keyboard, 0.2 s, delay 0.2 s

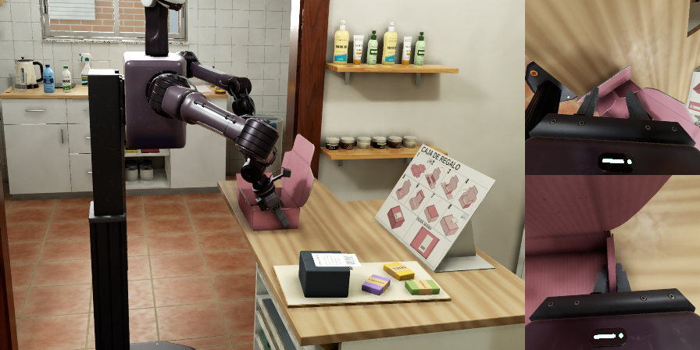R 94 681 1771, 50 86 12, 24 0 -97, 12. L -4 570 2092, 26 92 -28, 88 -35 -33, 49. Base. Camera 1583, 1 29 96, 100 -4 0

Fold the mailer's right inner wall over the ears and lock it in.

R> x1 L> a3 f5 w14 e7 l4
